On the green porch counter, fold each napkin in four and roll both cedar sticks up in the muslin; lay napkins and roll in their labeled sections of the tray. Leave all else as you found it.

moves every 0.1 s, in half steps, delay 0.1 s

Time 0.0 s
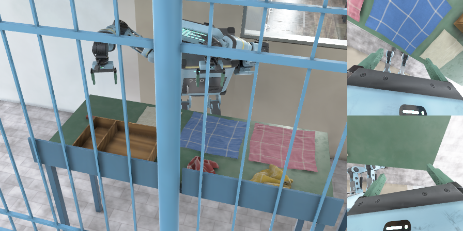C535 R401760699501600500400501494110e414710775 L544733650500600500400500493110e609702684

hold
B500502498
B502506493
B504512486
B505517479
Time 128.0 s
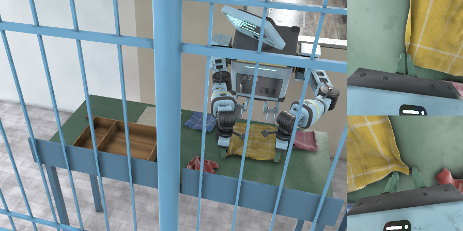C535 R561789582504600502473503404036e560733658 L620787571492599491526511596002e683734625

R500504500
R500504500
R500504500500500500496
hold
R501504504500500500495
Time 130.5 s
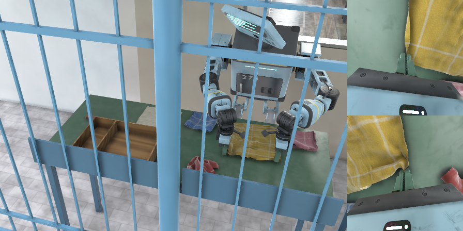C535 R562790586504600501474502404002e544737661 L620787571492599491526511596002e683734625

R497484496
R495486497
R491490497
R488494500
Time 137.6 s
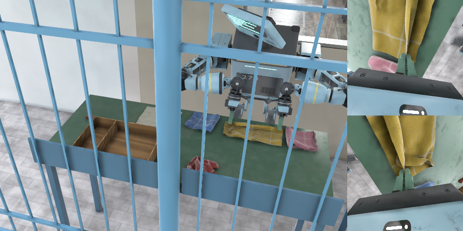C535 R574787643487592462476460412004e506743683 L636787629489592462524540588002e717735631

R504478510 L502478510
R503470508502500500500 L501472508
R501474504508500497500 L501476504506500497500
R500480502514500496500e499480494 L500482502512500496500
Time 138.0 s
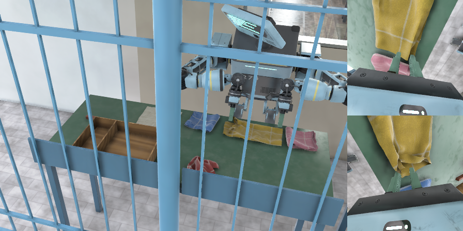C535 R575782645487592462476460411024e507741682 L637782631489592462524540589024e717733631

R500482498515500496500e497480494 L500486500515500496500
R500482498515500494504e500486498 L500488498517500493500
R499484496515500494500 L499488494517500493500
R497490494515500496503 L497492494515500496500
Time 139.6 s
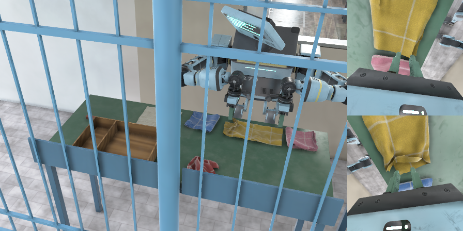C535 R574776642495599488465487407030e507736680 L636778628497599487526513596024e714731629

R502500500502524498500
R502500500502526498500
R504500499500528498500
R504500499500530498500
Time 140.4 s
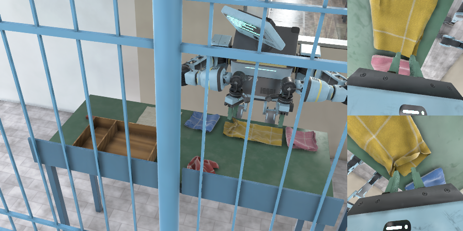C535 R575776641495600492429490431033e509734679 L636778628497599487526513596024e714731629

R504498499501536496500
R504498499501538496500
R504500499502536498500
R504500499502536498500
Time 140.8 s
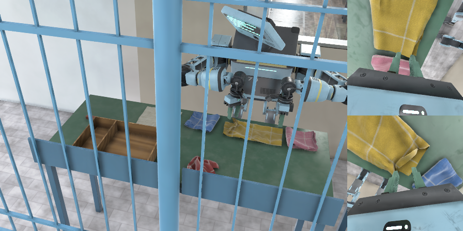C535 R576776641495600495412493452036e510734678 L636778628497599487526514596024e714731629

R504500499501536496500
R504498499501536496503
R504498501501534496500
R504500501502532498500
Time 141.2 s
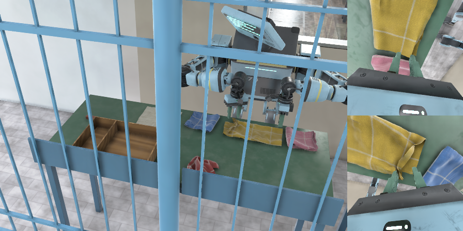C535 R577775641496600497403496478039e511734677 L636778628497599487526514596024e714731629

R504500499502532498500
R504500499502530498500
R504500499500528498500e500494500
R504500499500526498500
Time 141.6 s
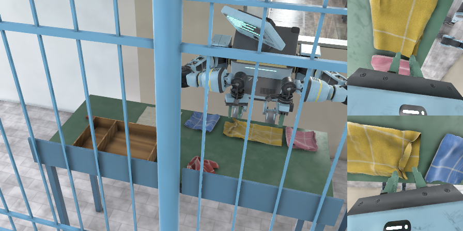C535 R578775641498600499400498501039e511735677 L636778628497599487526514596024e714731629

R504498499501526496500
R504500499501524496500
R502500500500522498500
R502500500500520498500
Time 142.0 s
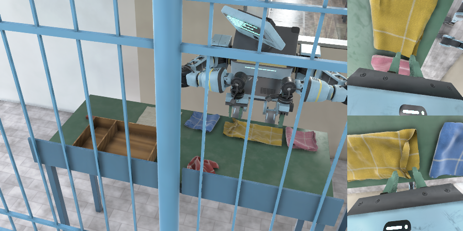C535 R579775641500600500402500519039e511735677 L636778628497599487526513596024e714731629

R502498500500514500500
hold
R500500500500500500500
hold
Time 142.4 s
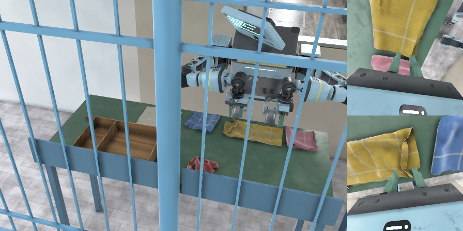C535 R579775641500600500404500527039e512735676 L636778628497599487526514596024e714731629

R500502502
R500504512
R497508523
R497510531
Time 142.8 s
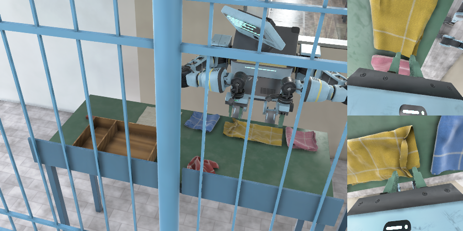C535 R579776643500600500404500527039e511735677 L636778628497599487526513596024e714731629

R497512535
R497512533
R496510529
R499506518
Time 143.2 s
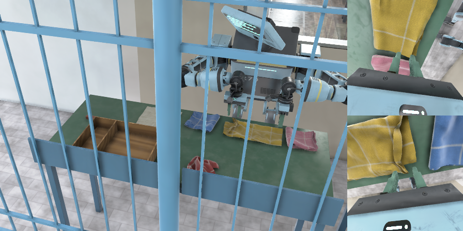C535 R578778650500600499404500527039e508737679 L636778628497599487526514596024e714731629

hold
R500500500
hold
R500500500500500500496
R500508500
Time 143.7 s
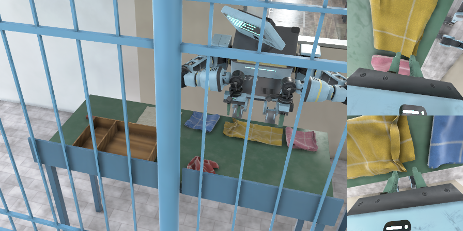C535 R578779651500600500404500527039e507737680 L636778628497599487526514596024e714731629

R500518500500500500494
R500524500
R502526500500500500496
R502526500
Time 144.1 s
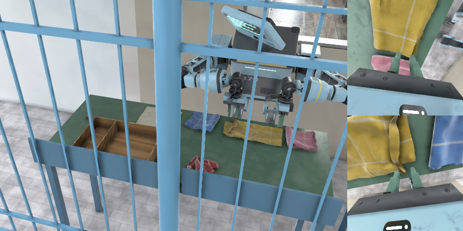C535 R578782651500600500404500527029e507739681 L636778628497599487526514596024e714731629

R502522500
R500512500
hold
hold
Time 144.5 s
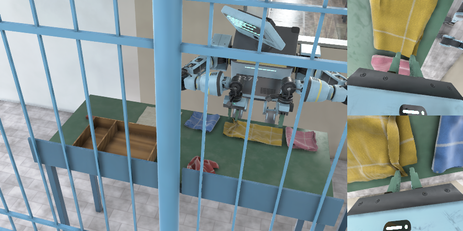C535 R578786651500600500404500527025e507742681 L636778628497599487526514596024e714731629

R500500500500500500475
hold
hold
hold
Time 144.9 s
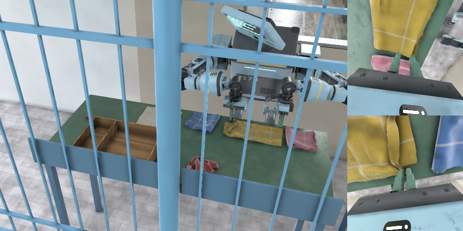C535 R578786651500600500404500527002e507742681 L636778628497599487526514596024e714731629

hold
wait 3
R494490499499500494500
R488478498498500488500e477488522
R485472494496500486500
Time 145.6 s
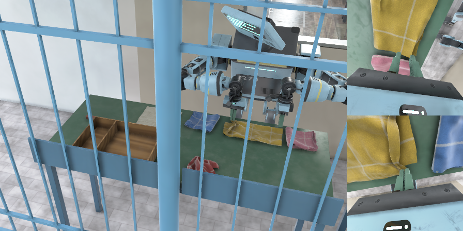C535 R578785651501600499404501527002e506742682 L636778628497599487526513596024e714731629

R485470492496500485500
R484470488495500483500
R483468484495500483500
R482468478495500483500
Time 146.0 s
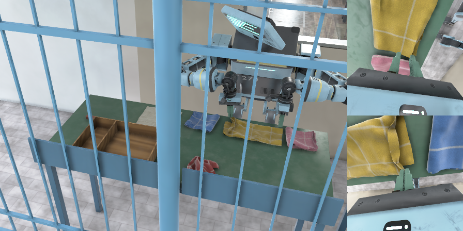C535 R575779650513599496405513527002e500740688 L636778628497599487526514596024e714731630

R482468473493500483500
R485470468493500483500
R489472467496500485500
R491476469496500486500
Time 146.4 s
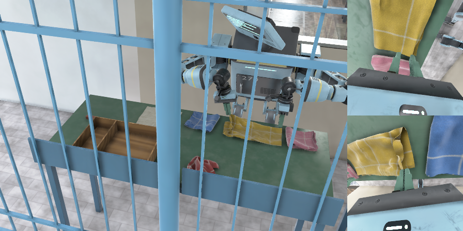C535 R571772644526596492407527526002e497739693 L636778628497599487526514596024e714731630

R493478471496500488500
R493482471496500490500
R496486474497500492500
R498492484
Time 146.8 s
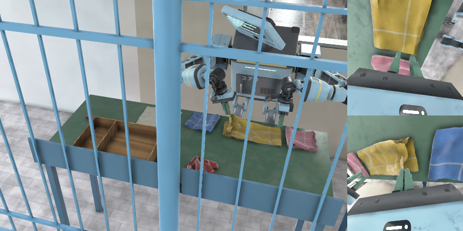C535 R569767637534593490410536525002e496739693 L636778628497599487526514596024e714731629

hold
hold
hold
hold
